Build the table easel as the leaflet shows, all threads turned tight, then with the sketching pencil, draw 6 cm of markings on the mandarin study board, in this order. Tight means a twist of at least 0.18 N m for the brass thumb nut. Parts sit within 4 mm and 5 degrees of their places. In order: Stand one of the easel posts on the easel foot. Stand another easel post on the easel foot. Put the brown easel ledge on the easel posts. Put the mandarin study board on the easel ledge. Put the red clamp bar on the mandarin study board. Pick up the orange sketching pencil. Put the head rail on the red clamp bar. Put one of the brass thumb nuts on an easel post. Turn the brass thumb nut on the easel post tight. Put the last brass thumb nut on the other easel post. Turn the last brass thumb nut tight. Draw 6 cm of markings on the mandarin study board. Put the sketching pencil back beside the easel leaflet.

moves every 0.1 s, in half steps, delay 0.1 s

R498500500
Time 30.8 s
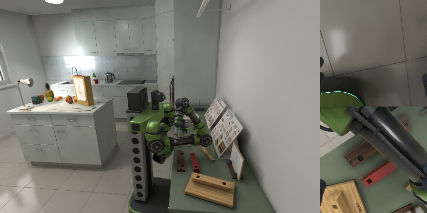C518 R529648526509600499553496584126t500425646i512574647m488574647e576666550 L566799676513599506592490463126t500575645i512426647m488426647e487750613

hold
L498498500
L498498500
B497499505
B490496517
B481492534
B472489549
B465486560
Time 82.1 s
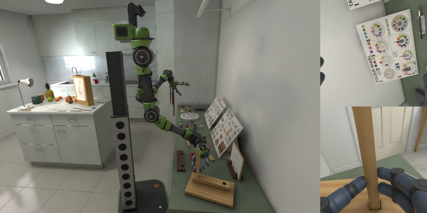C518 R549672469463539416409500541013t500483645i512513646m488513646e481605529 L554600682586550497455579542126t500575645i512426647m488426647e453605637

Rt500497500i500503500m500503500
Rt500493500i500509500m500508500
Rt500495500
Rt500497500m500507500
Rm500504501
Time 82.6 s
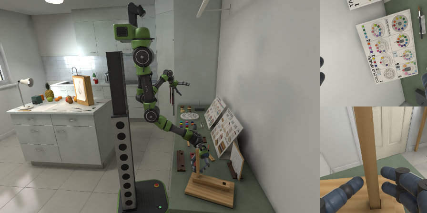C518 R549673469463540416409500541027t500476645i512521646m488520646e481605529 L554600682586550497455579542126t500575645i512426647m488426647e453605637

hold
R502496506
R505490516
R510480531
R516470541
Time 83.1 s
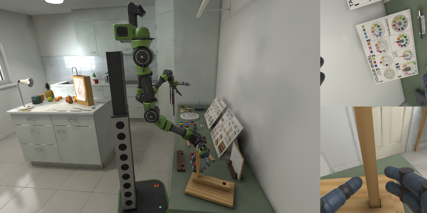C518 R550672470463540416409500541029t500476645i512523646m488523647e481605529 L555600682586550497455579542126t500575645i512426647m488426647e453605637

R519460547
R519454547
R514460537
R507476522
hold
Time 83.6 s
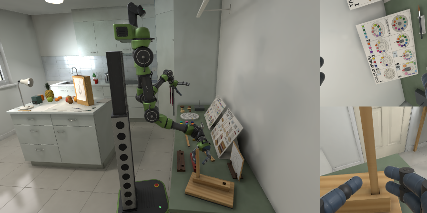C518 R554664479463540416409500540029t500476645i512523646m488523647e480605530 L555600682586550497455579542126t500575645i512426647m488426647e453605637

hold
hold
hold
hold
hold
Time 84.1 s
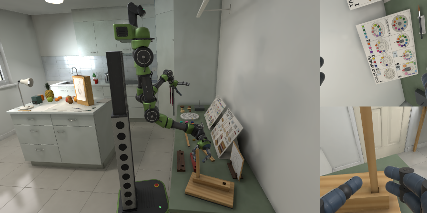C518 R554664480463540416409500541029t500476645i512523646m488523647e481605530 L554600682586550497455579542126t500575645i512426647m488426647e453605637

hold
hold
hold
hold
hold
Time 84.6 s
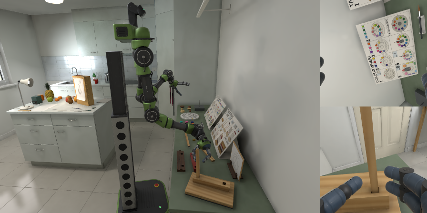C518 R554664480463540416409500541029t500476645i512523646m488523647e481605530 L554600682586550497455579542126t500575645i512426647m488426647e453605637

hold
hold
hold
hold
hold
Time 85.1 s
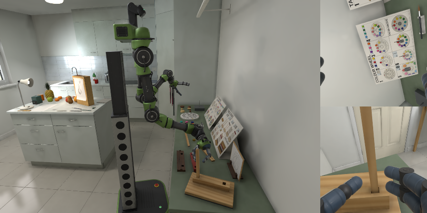C518 R554664480463540416409500541029t500476645i512523646m488523647e481605530 L554600682586550497455579542126t500575645i512426647m488426647e453605637

hold
hold
hold
hold
hold
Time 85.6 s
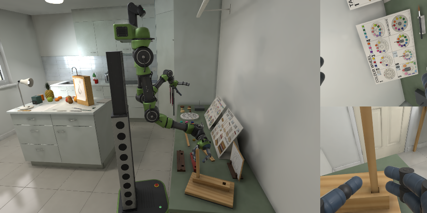C518 R554664480463540416409500541029t500476645i512523646m488523647e481605530 L554600682586550497455579542126t500575645i512426647m488426647e453605637

hold
hold
hold
R503504510504498496500
R509510525508496492500
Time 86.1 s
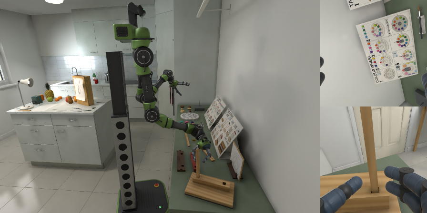C518 R554664480463540416409500541029t500476645i512523646m488523647e481605530 L554600682586550497455579542126t500575645i512426647m488426647e453605637

R515522547517492487500
R520530569525490481500
R527540596535486474500
R534546616542482468500
R535550632548478465500
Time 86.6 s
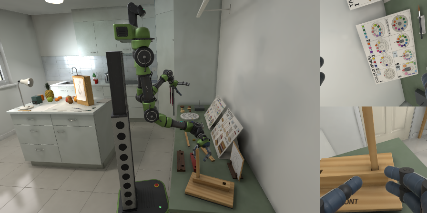C518 R558669490472553420407504536029t500476645i512523646m488523647e479605530 L555600682586550497455579542126t500575645i512426647m488426647e453605637

R534548640552478465500
R530546644554478467500
R528540648556478469500
R522536649554478473500
R518532651553478477500
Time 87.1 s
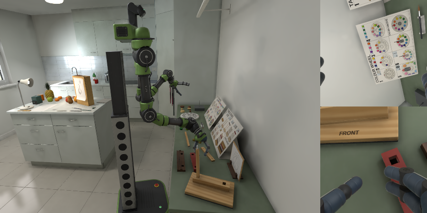C518 R567680522502584445404518524029t500476645i512523646m488523647e473605529 L554600682586550497455579542126t500575645i512426647m488426647e453605637

R510528653549480481500
R503522654547480485500
R495516656543482490500
R487512658542484494500
R479508657540484498500
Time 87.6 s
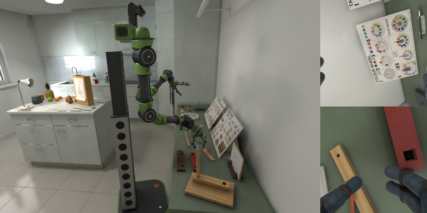C518 R569685555518595476404522517029t500476645i512523646m488523647e473605530 L554600682586550497455579542126t500575645i512426647m488426647e453605637

R471504655538484502500
R465502654536484504500
R461500654536486506500
R458502652536486506500
R456502646536486506500
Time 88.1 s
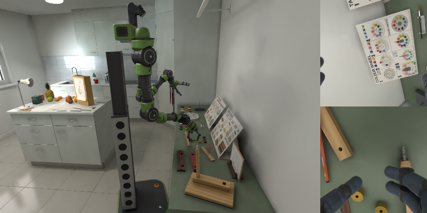C518 R564687585518598500402518512029t500476645i512523646m488523647e476605532 L554600682586550497455579542126t500575645i512426647m488426647e453605637

R459504632532486506500
R462504612528488506500
R469504584522490505500
R479502557516492505500
R486502531
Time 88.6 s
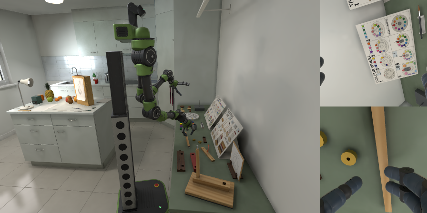C518 R555688612513596523401512506029t500476645i512523646m488523647e480604538 L554600682586550497455579542126t500575645i512426647m488426647e453605637

hold
hold
hold
hold
hold
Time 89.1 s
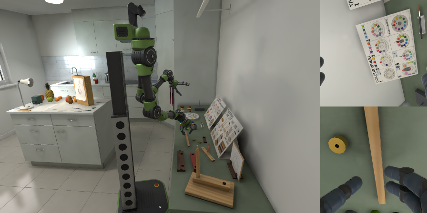C518 R554688616512596526401511505029t500476645i512523646m488523647e480604539 L554600682586550497455579542126t500575645i512426647m488426647e453605637

hold
hold
hold
hold
R498500498
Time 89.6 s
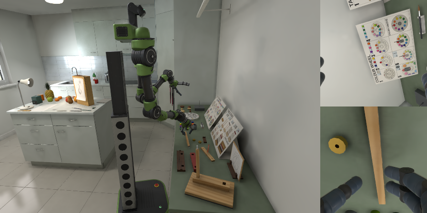C518 R554688616512596526401511505029t500476645i512523646m488523647e480604539 L554600682586550497455579542126t500575645i512426647m488426647e453605637

R498512498498498506500
R498526496493496514500
R498542496491496518500
R498550494491496518500
R498548496
